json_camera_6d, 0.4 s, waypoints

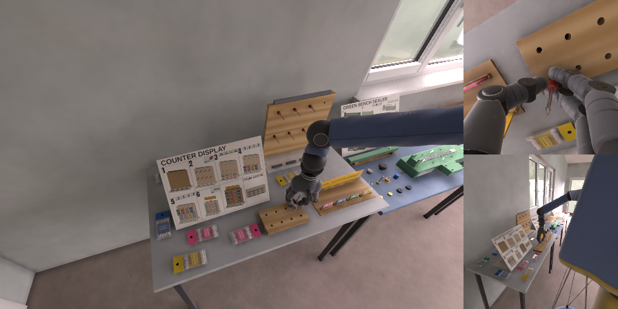R 290 205 882, 5 71 70, -98 -8 16, 0, tips 0 -2 172, 15 21 178, -15 17 179. Base. Camera 1594, 0 -71 -70
{"arm": {"position": [0.290, 0.205, 0.882], "rotation": [-0.169, 0.697, -0.697, -0.984, -0.081, 0.158], "gripper": 0.000, "thumb": [0.000, -0.002, 0.172], "index": [0.015, 0.021, 0.178], "middle": [-0.015, 0.017, 0.179]}, "base": [0.000, 0.000, 0.000]}

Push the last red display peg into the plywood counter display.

{"arm": {"position": [0.291, 0.203, 0.879], "rotation": [-0.168, 0.694, -0.700, -0.969, 0.012, 0.245], "gripper": 0.000, "thumb": [0.000, -0.002, 0.172], "index": [0.015, 0.020, 0.178], "middle": [-0.015, 0.017, 0.178]}, "base": [0.000, 0.000, 0.000]}
